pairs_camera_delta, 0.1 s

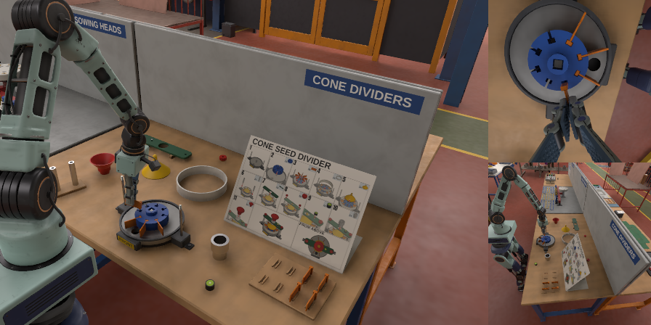R -357 114 1254, -19 82 53, -22 50 -84, 2. Base. Camera 1714, 5 -86 -52

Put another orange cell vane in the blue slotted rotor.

position x=+0 y=+3 z=+2 grip=-2 | base forward=+0 left=+0 turn_left=+0.0
